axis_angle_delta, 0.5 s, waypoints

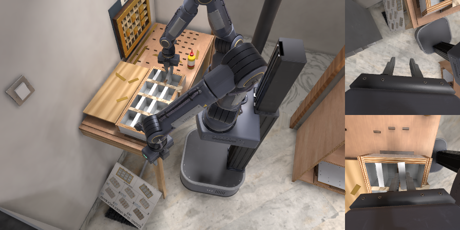R 357 -146 939, 0 0 -100, -100 7 0, 17. L 279 425 1051, 0 -1 -100, -58 -81 1, 40. Base. Camera 151 770 1879, 12 -55 -83, -98 -19 -2

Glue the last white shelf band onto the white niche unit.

right position: 1.0 0.9 -1.4; rotation: 0.01 -0.02 -1.00 6.4; gripper: 1.1
left position: 0.0 0.0 0.0
base: 0.0 0.0 0.0
